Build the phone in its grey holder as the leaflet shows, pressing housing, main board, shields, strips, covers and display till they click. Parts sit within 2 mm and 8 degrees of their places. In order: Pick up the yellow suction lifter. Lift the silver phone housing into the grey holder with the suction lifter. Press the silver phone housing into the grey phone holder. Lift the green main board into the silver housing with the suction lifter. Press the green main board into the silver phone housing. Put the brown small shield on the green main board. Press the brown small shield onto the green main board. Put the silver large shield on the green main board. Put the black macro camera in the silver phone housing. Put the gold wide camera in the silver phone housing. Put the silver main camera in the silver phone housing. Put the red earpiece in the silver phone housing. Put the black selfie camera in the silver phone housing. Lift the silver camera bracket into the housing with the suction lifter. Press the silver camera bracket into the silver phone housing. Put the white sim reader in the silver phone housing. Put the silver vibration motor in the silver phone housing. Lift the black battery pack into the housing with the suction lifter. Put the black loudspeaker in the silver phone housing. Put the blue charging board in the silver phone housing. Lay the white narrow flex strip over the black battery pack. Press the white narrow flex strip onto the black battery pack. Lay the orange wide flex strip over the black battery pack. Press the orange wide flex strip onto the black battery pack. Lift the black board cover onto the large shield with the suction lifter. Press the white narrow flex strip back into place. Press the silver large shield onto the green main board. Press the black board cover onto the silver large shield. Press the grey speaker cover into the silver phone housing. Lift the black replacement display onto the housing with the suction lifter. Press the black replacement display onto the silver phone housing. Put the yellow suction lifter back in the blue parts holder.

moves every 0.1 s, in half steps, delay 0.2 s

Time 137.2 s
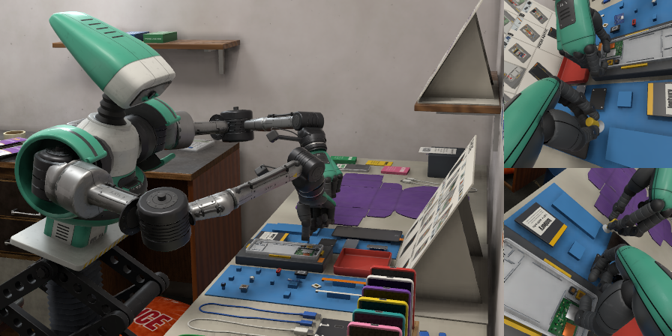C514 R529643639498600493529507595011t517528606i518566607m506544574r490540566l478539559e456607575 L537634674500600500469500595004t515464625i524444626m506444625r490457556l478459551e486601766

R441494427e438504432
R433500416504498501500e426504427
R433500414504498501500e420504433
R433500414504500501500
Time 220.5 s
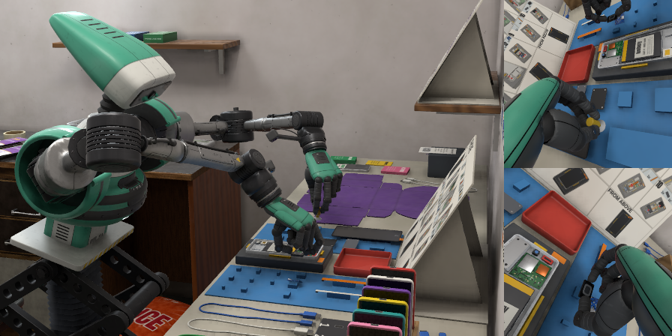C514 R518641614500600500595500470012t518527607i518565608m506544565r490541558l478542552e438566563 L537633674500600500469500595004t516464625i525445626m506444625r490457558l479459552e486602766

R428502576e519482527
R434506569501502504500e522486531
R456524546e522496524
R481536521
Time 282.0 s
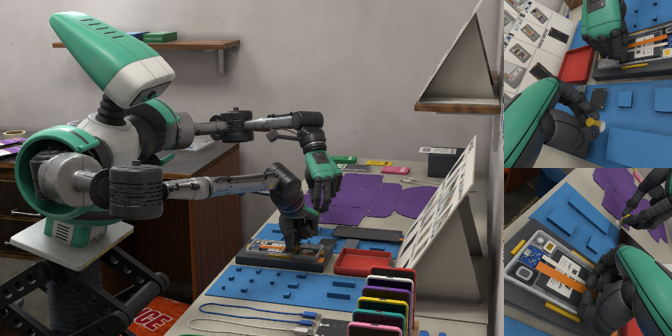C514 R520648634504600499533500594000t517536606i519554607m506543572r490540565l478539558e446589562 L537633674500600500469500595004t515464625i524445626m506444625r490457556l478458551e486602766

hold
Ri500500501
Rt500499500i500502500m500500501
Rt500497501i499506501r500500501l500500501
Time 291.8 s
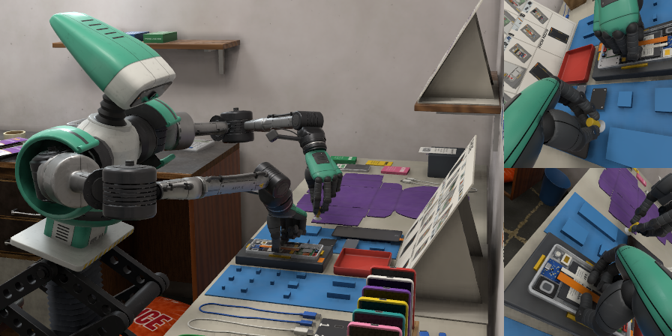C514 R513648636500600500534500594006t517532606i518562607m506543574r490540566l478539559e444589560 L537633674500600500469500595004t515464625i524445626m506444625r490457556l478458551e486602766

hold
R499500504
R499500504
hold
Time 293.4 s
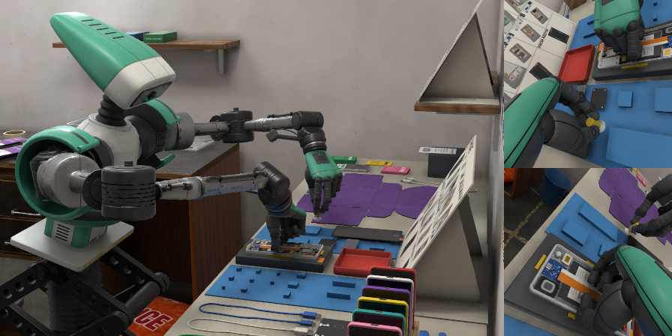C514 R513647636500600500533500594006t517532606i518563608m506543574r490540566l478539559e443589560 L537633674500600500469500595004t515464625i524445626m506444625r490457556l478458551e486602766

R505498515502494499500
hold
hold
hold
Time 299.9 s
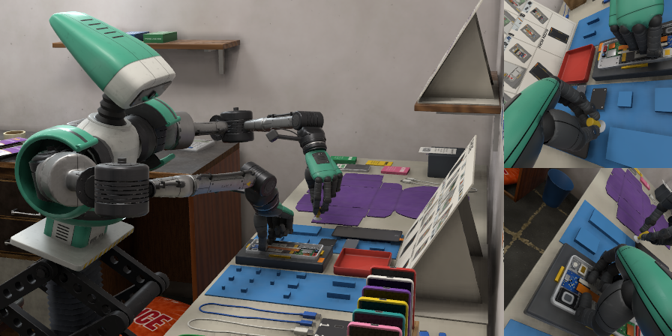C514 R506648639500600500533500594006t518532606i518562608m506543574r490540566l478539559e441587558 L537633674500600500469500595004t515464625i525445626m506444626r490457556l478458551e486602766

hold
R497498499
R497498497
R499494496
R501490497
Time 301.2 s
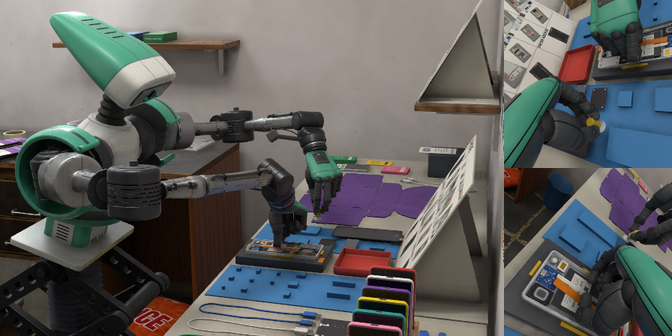C514 R514646639500600501529499596006t518532606i518563608m506543574r490540566l478539559e445589561 L537634674500600500469500595004t515464625i525445626m506444626r490457556l478458551e486602766

R512500486500502500500
R527502472498506501500
R528502470498506501500e503496503
R522504476498504501500
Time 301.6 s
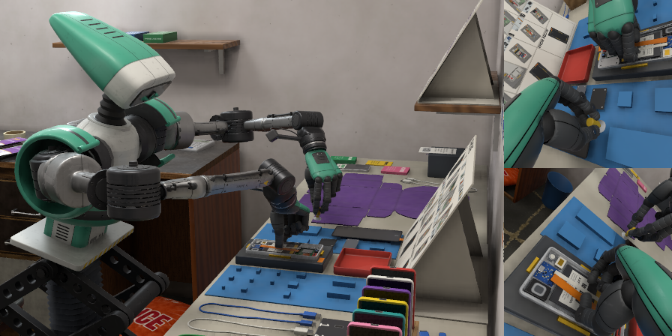C514 R516646637500600501531499595006t518532606i518563608m506543574r490540566l478539559e445590561 L537633674500600500469500595004t515464625i525445626m506444626r490457556l478458551e486602766

R510506486
R503508497
R501504502
hold
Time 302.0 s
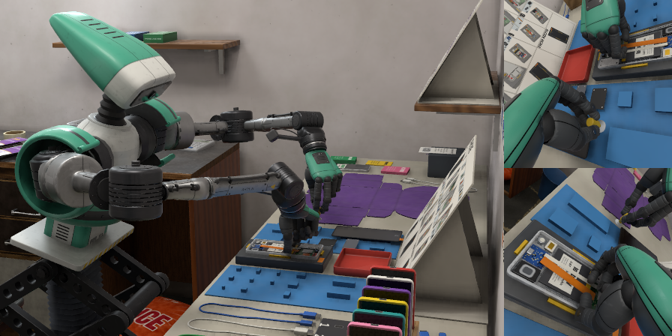C514 R520648633500600500533500594006t518532606i518563608m506543574r490540566l478539559e446590562 L537633674500600500469500595004t515464625i525445626m506444626r490457556l478458551e486602766

R499500504
hold
R501500504
hold
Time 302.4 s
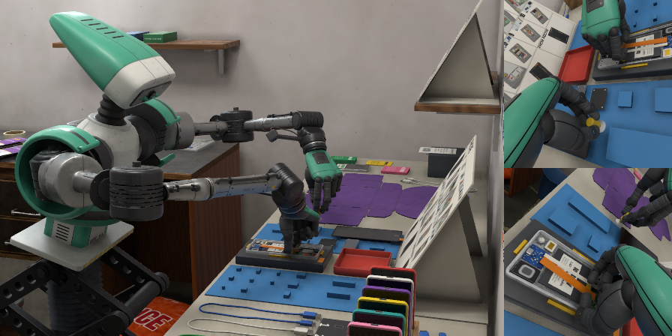C514 R520648633500600500533500594006t518532606i518562608m506543574r490540566l478539559e446590562 L537633674500600500469500595004t515464625i525445626m506444626r490457556l478458551e486602766

R501500502
hold
hold
hold
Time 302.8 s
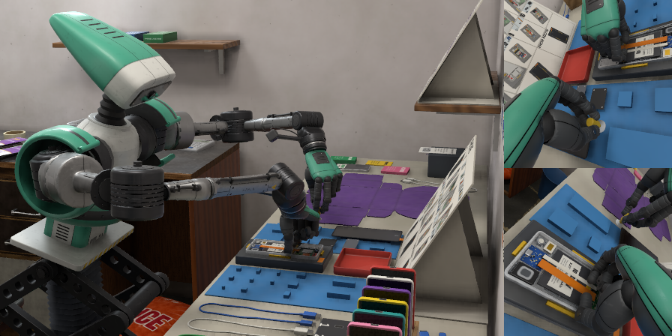C514 R520648634500600500533500594006t518532606i518562607m506543574r490540566l478539559e447590562 L537633674500600500469500595004t515464625i525445626m506444626r490457556l478458551e486602766

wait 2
R501500502i500501501
hold
R501502502
R499502503i499501501
hold
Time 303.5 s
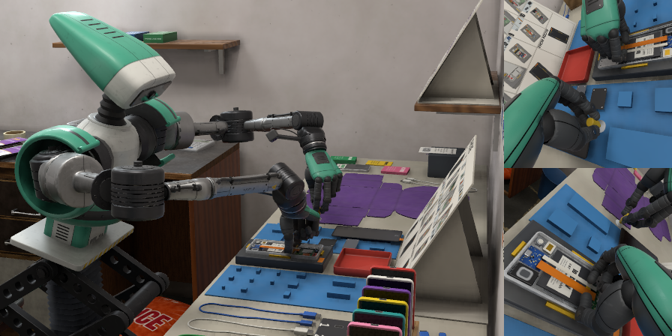C514 R520648634500600500533500594005t518532606i518562607m506543574r490540566l478539559e447590563 L537633674500600500469500595004t515464625i525445626m506444626r490457556l478458551e486602766

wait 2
R499500498
R499498498 Lm499506497
R499492498
R498490501
R488492510500498500500
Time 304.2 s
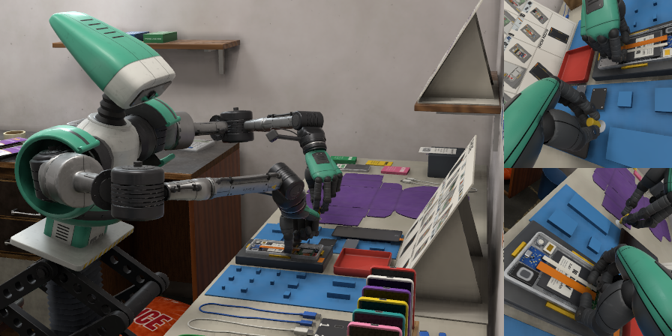C514 R520648634500600500533500594006t518532606i518562608m506543574r490540566l478539559e447590562 L537633674500600500469500595004t515464625i525445626m506444625r490457556l478458551e486602766

R476496518502496499500
R472496524502494499500i500499499
R474498523502494499500
R483498514
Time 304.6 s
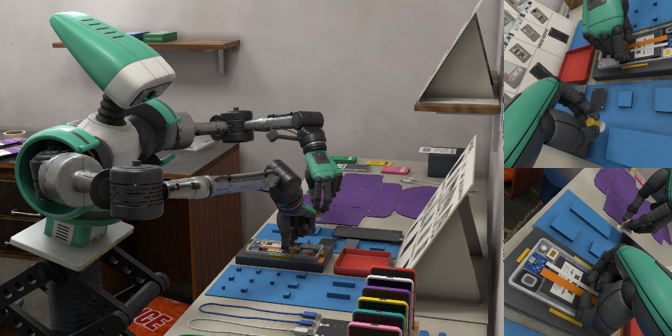C514 R517646636500600501531499595006t518532606i518563609m506543574r490540566l478539559e446590562 L537633674500600500469500595004t515464625i525445626m506445625r490457556l478458551e486602766

hold
hold
hold
R500504500
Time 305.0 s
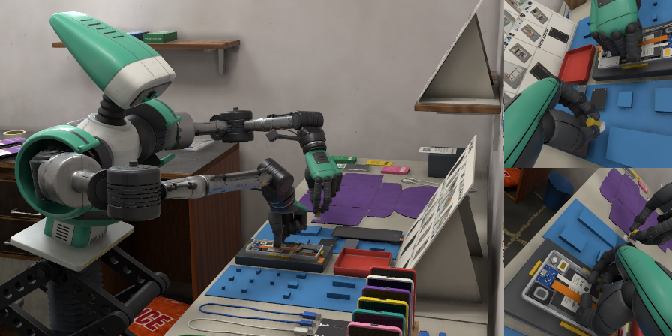C514 R514646639501600501529498596006t518532606i518562608m506543574r490540566l478539559e445590561 L537633674500600500469500595004t515464625i525445626m506445625r490457556l478458551e486602766

R500508500
R500510500
R500508500e500496500
R498508501
R498506501
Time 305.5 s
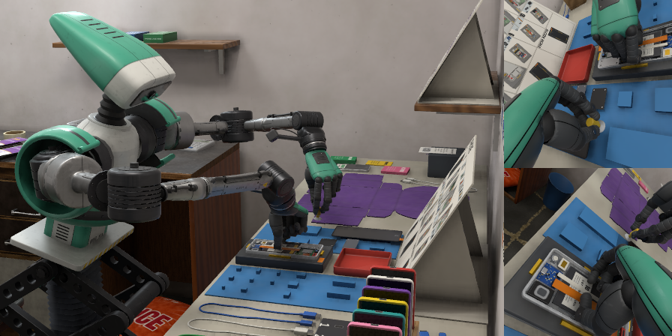C514 R514648639500600502529498596006t518532606i518562608m506543574r490540566l478539559e445590561 L537633674500600500469500595004t515464625i525445626m506445625r490457556l478458551e486602766

R500506500t500499501
hold
hold
R500490500t500499502 L512496477497492499500
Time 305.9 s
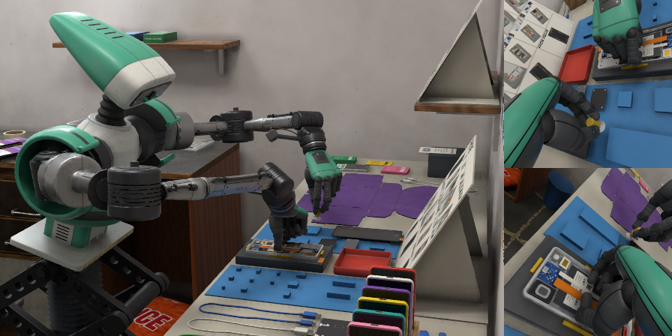C514 R514648639500600501529498596005t518532605i518562607m506543574r490540566l478539559e446590561 L537633674500600500469500595004t515464625i525445626m506445625r490457556l478458551e486602766

R500476500 L523494453497484499500
R500462500 L529502434495478497500
R497454499 L529516432494476496500
R497452499t500500499 L518534457497484497500
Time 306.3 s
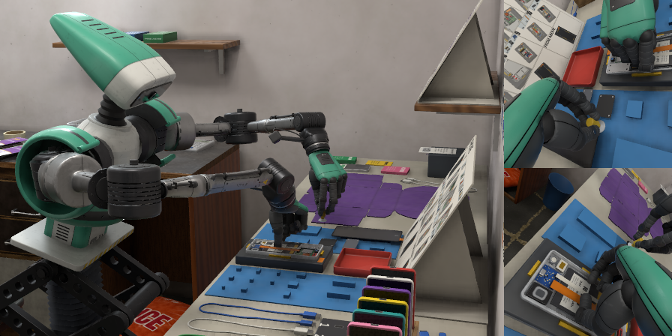C514 R514644639500600501529498596006t518531607i518562608m506543574r490540566l478539559e445588561 L541633666501600498459502591004t515464625i525445626m506445625r490457556l478458551e490602760

R497452499500502500500e496476501 L505542484
R494462487501512502500e482474491 L501528497
R488472475499522503500
R482486464499528504500 L498500501
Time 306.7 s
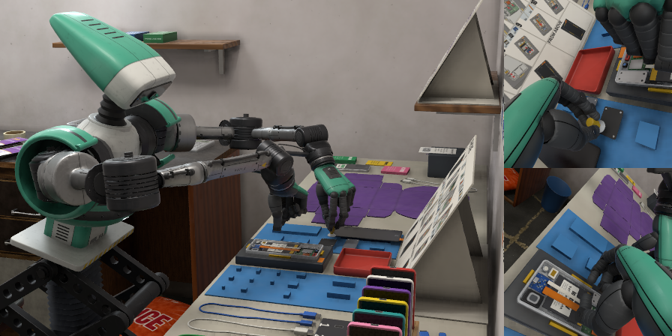C514 R514634638500600502533498594006t518531606i518562608m506543574r490540566l478539559e443584560 L544640660502600497453504588004t515464625i525445626m506445625r490457556l478458551e492605756

R480494458499532504500
R482498456499536504500
R480498458500536506500
R480500458500534506500
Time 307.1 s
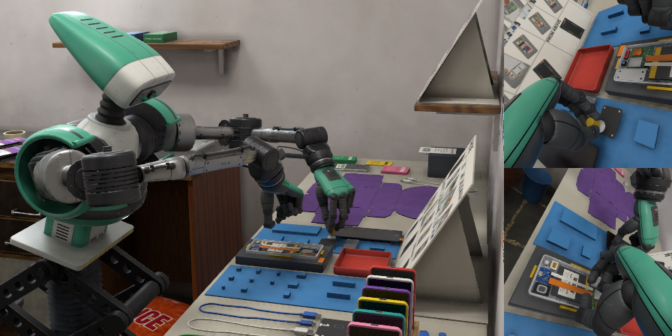C514 R510632629498600501554500584006t518531606i518562608m506543574r490540566l478539559e434581554 L544640660503600497453504588004t515464625i525445626m506445625r490457556l478458551e492605756

R480500456497534505500e456486481
R480500456497534505500 Lt500490497m500505498
R480498458497534505500
R480498458499534504500
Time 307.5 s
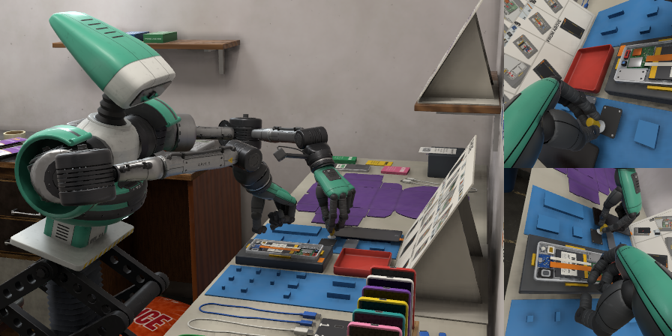C514 R506632620495600502572503569006t518531606i518562608m506543574r490540566l478539559e427579551 L544640660503600497453504588004t515464625i525445626m506445625r490457556l478458551e492605756

R481500460499532504500
R486506471499524504500
R492512482499516504500
R496510493
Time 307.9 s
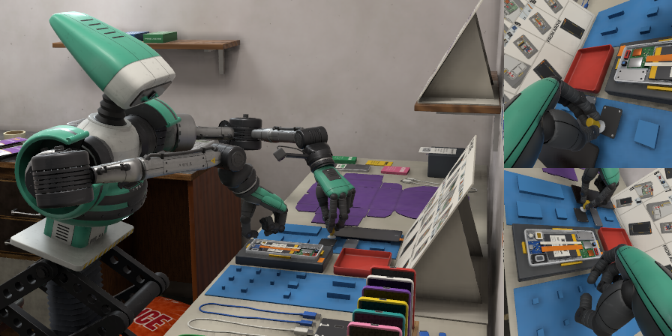C514 R502632612492600503587505550006t518531606i518562608m506543574r490540566l478539559e418579547 L544640660503600497453504588004t515464625i525445626m506444625r490457556l478458551e492605756

hold
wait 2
Rt499494500i499506500
Rt499489501i499512500
Rt498485503i498516501
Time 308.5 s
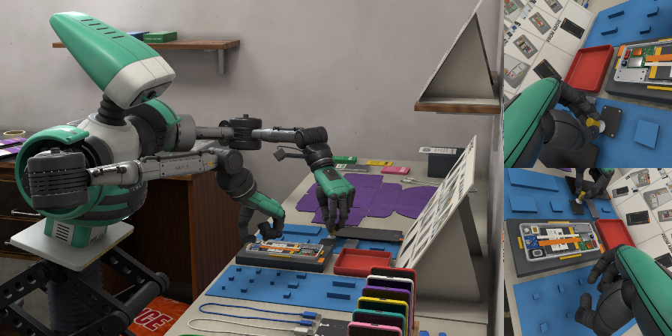C514 R501634610491600503589507546006t518531606i518562608m506543574r490540566l478539559e416580547 L544640660503600497453504588004t515464625i525445626m506444625r490457556l478458551e492605756

Rt498484509i498517510
Rt498485514i498517517
Rt499483515i499514515
Rt502481509i500515507
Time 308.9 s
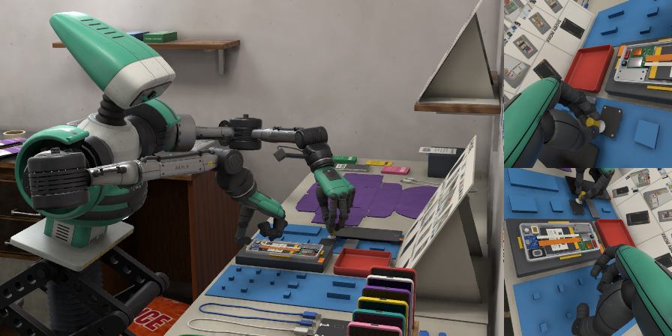C514 R501634610491600503589507546030t516516610i516579611m506543574r490540566l478539559e416580547 L544640660503600497453504588004t515464625i525445626m506444625r490457556l478458551e492605756

Rt502484503i501512501
Rt500490499i501511498
Rt499494498
Rt499497499
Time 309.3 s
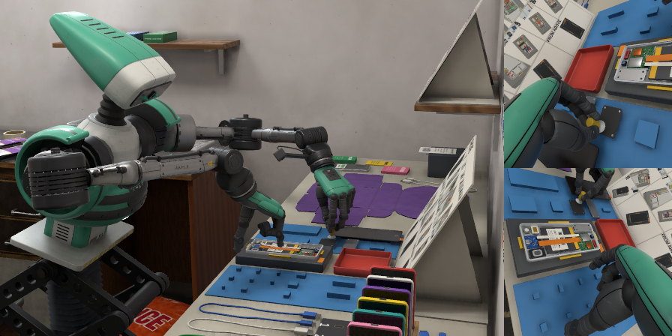C514 R501634610491600503589507546065t517492624i515602625m506543574r490540566l478539559e416580547 L544640660503600497453504588004t515464625i525445626m506444625r490457556l478458551e492605756

hold
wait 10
Li497508497
hold
hold
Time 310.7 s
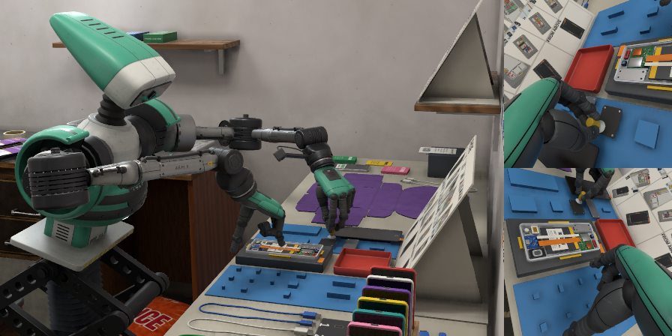C514 R501634610491600503589507546069t515488623i516601625m506543574r490540566l478539559e416580547 L544640660503600497453504588004t515464625i525445626m506444625r490457556l478458551e492605756

hold
hold
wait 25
R501502510
R503506528e520490508
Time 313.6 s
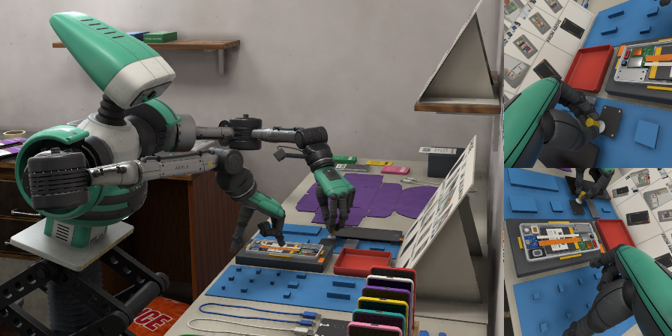C514 R501634610491600503589507546069t515488623i516601625m506543574r490540566l478539559e416580547 L544640660503600497453504588004t515464625i524445626m505444625r490457556l478458551e492605756

R503508543e527484512 L500500500
R503508549500498500500
R506510546
R510512543
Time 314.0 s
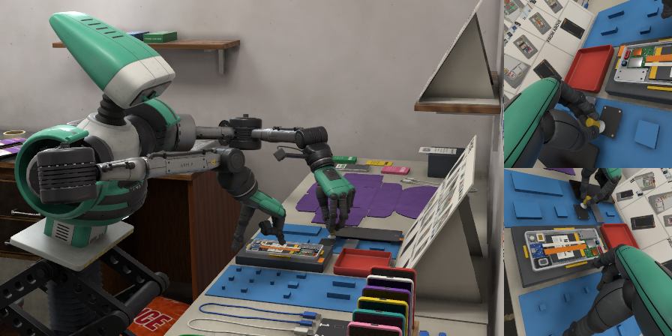C514 R502636618491599503588507546069t515488623i516601625m506543574r490540566l478539559e422577549 L544640660503600497453504588004t515464625i524445626m505444625r490457556l478458551e492605756

R512514536
R515514527
R517514522
R519514519
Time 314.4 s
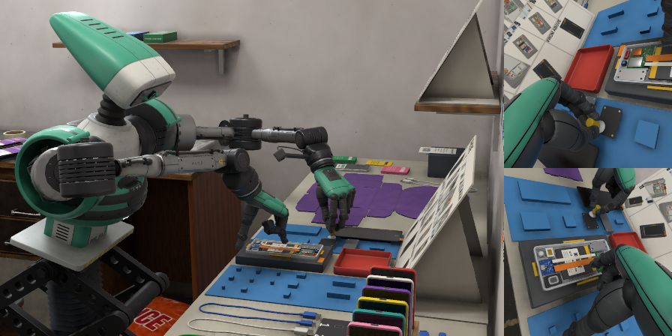C514 R504638625490599503588507546069t515488623i516601625m506543574r490540566l478539559e427577552 L544640660503600497453504588004t515464625i524445626m505444625r490457556l478458551e492605756

R513510515
R506504506
hold
hold
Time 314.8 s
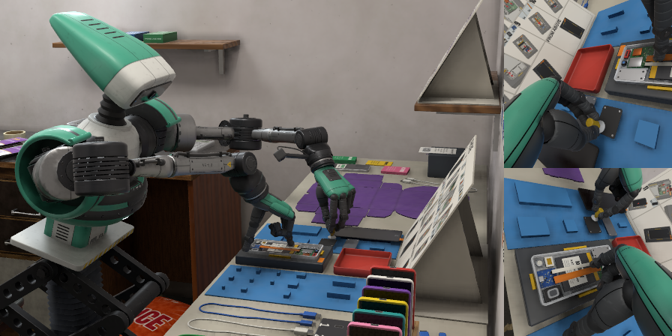C514 R507641629491599503588507547069t515488623i516601625m506543574r490540566l478539559e433577555 L544640660503600497453504588004t515464625i524445626m505444625r490457556l478458551e492605756

hold
Lt499489497
hold
hold
hold
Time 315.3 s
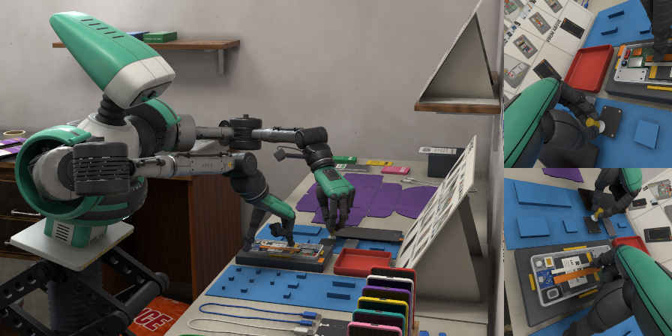C514 R507641629491600503588507547069t515488623i516601625m506543574r490540566l478539559e433577555 L544640660503600497453504588004t514464625i524445626m505444625r490457556l478458551e492605756

hold
R498502501
R499506503e503494503
R499508503
hold
